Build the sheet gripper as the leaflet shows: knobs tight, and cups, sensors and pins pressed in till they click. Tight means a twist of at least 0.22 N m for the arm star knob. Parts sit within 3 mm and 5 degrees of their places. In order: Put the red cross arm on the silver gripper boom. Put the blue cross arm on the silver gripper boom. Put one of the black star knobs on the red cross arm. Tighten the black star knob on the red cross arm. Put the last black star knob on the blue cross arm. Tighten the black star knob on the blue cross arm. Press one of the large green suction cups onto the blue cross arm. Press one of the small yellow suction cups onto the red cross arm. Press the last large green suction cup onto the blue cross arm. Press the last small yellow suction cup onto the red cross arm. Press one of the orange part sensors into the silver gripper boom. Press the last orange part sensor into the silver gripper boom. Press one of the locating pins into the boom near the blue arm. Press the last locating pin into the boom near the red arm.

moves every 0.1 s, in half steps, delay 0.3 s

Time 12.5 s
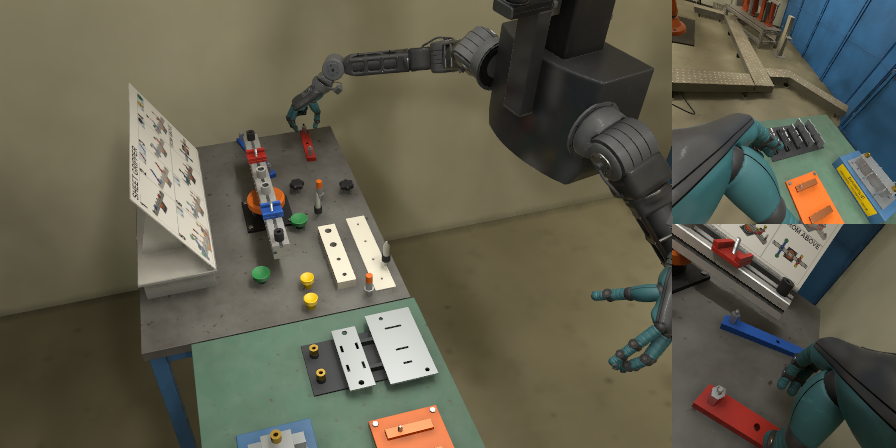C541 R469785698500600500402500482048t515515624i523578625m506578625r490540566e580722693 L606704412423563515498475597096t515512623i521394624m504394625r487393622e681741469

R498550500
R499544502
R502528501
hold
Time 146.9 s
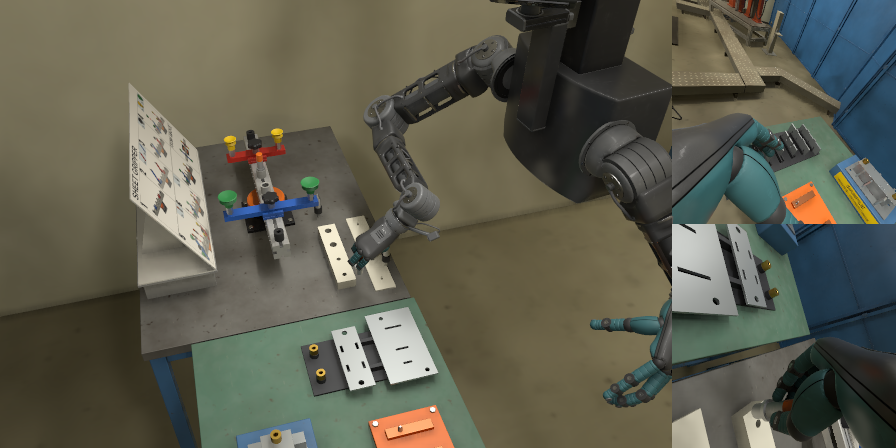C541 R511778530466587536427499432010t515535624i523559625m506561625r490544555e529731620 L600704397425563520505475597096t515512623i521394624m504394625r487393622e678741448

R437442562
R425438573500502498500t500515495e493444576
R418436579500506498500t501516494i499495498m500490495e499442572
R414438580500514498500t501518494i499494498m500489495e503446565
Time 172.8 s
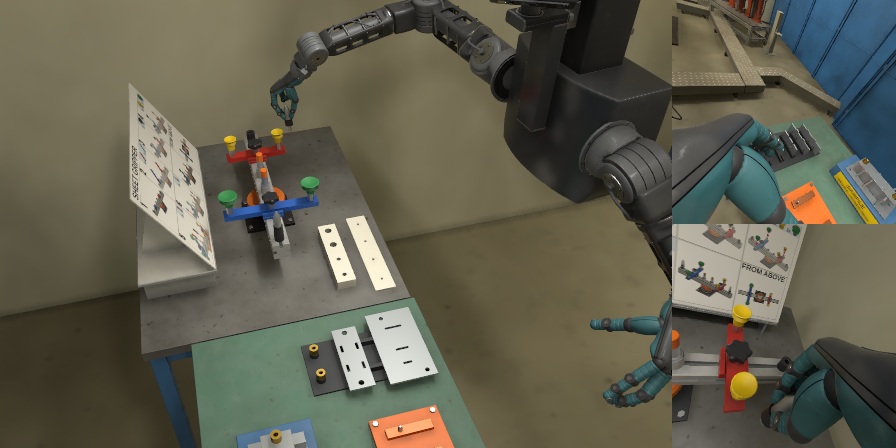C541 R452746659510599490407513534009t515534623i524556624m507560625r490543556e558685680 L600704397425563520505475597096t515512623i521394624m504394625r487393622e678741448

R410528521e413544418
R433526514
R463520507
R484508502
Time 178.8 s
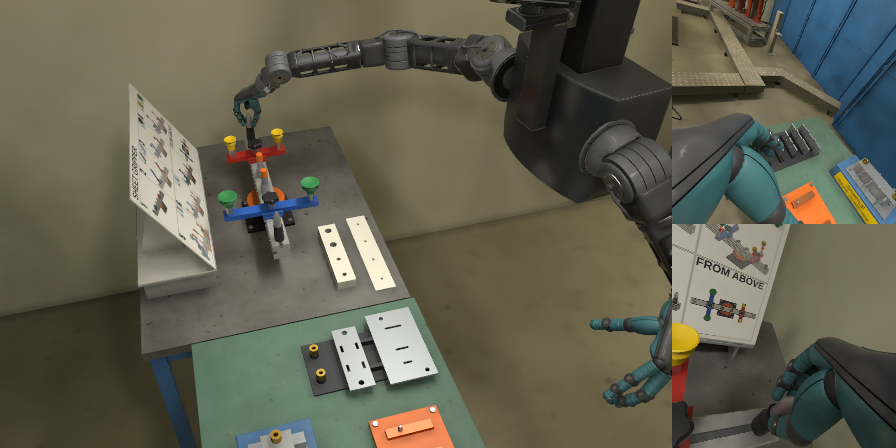C541 R426760666497600500407497537023t515528624i524564625m506568625r490541558e541702666 L600704397425563520505475597096t515512623i521394624m504394625r487393622e678741448

hold
hold
R500478502502500500500t500493500i499507500m500507500r500500501
R503456505505500497500t500481500i499519500m500519500
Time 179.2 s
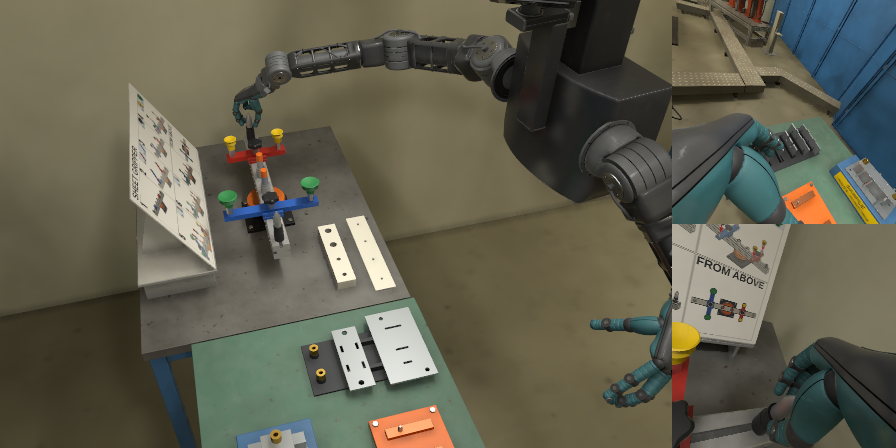C541 R426760666497600500407497537028t515526624i524568625m506568625r490540565e541702666 L600704397425563520505475597096t515512623i521394624m504394625r487393622e678741448

R516438517513500495500t500470500i500530500m500529500
R537440526520500491500t500476500m500523500
R572450526527500485500t500486500i500513500
R598466516533500482500
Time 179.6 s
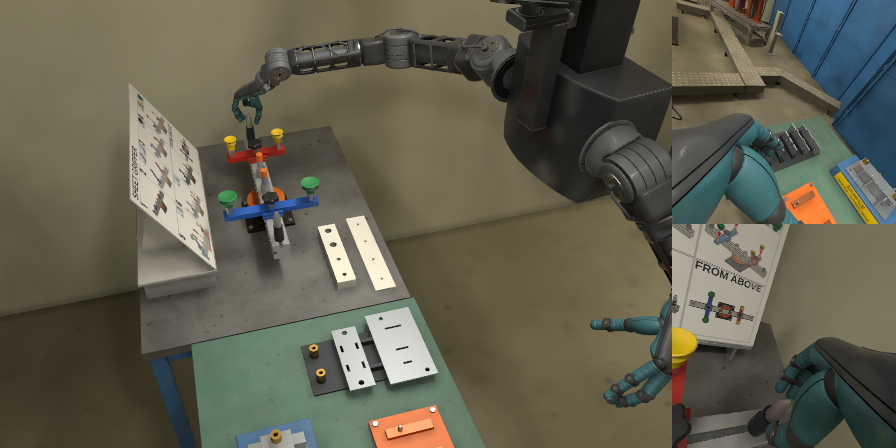C541 R427755667498600502407498537052t515514624i524581625m506581625r490540566e542700667 L600704397425563520505475597096t515512623i521394624m504394625r487393622e678741448

R612474513537502481500
R617478515539502481500
R615486516535500482500
R608494513527500483500
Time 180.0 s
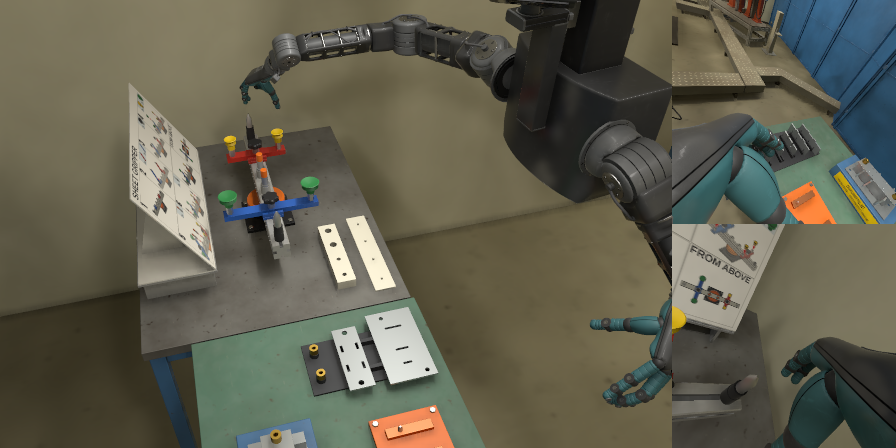C541 R443745673507597523407498537090t515494624i524600625m506599625r490540566e553690677 L600704397425563520505475597096t515512623i521394624m504394625r487393622e678741448

R589498510516502490500
R564498510507502494500e543466515
R532500507
R511500504
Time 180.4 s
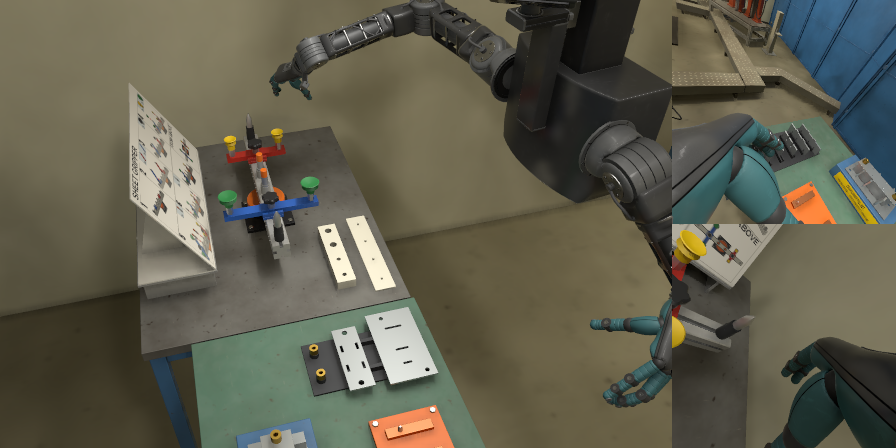C541 R466742677517588545407499537090t515494624i524599626m506599625r490540566e565678683 L600704397425563520505475597096t515512623i521394624m504394625r487393622e678741448

hold
hold
hold
hold
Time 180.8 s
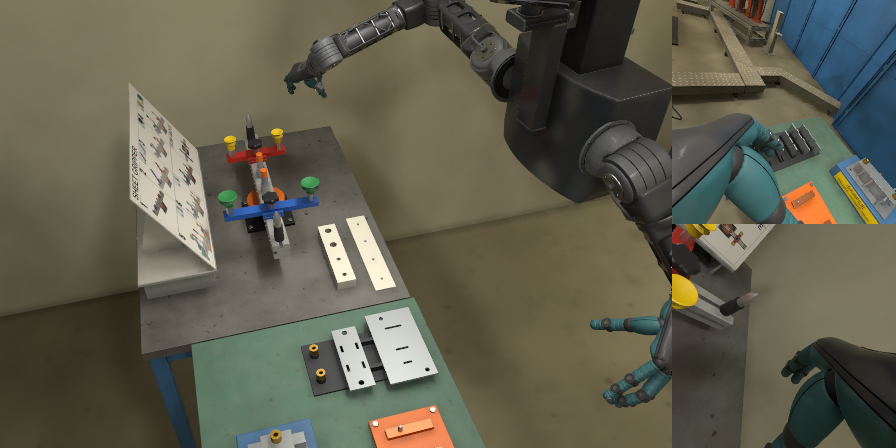C541 R472742678519587546407500538090t515494624i524599626m506599625r490540566e568676684 L600704397425563520505475597096t515512623i521394624m504394625r487393622e678741448

R498498499
hold
R498498500
hold
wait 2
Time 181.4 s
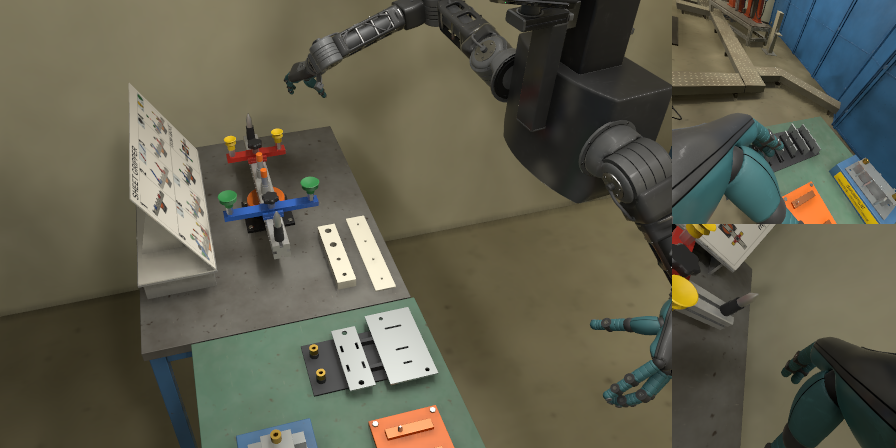C541 R472741678519587546407500538090t515494624i524599626m506599625r490540566e568677684 L600704397425563520505475597096t515512623i521394624m504394625r487393622e678741448

hold
hold
hold
hold
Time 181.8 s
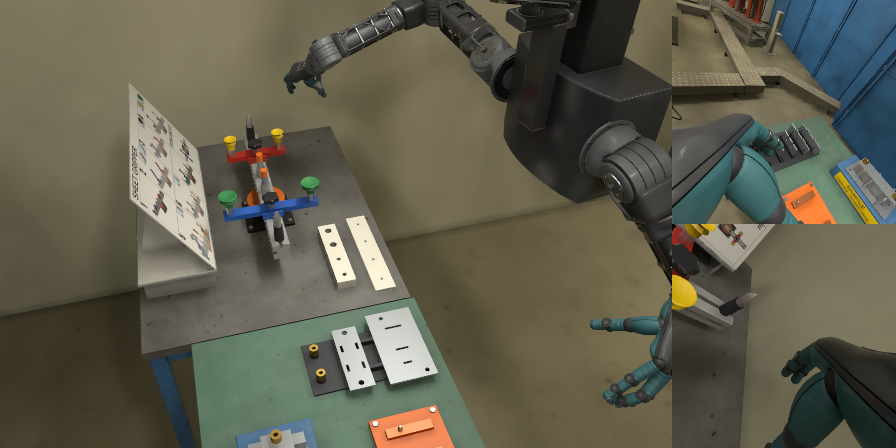C541 R472741678519587546407500538090t515494624i524599626m506599625r490540566e568677684 L600704397425563520505475597096t515512623i521394624m504394625r487393622e678741448

hold
hold
hold
hold
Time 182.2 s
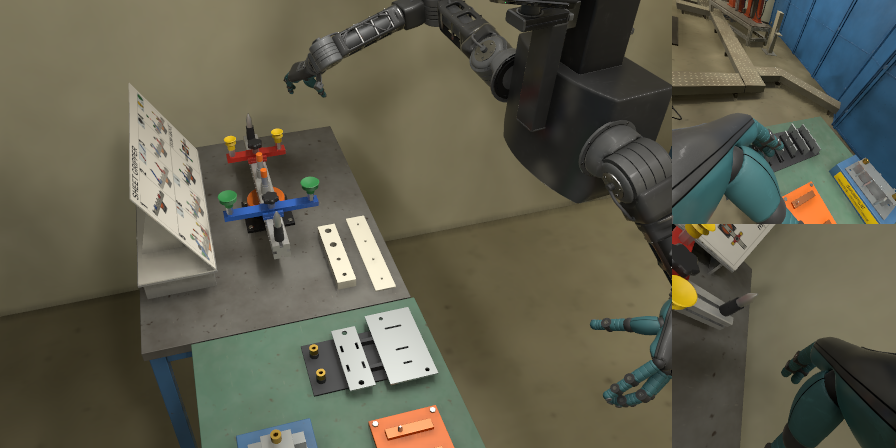C541 R472741678519587546407500538090t515494624i524599626m506599625r490540566e568677684 L600704397425563520505475597096t515512623i521394624m504394625r487393622e678741448

done
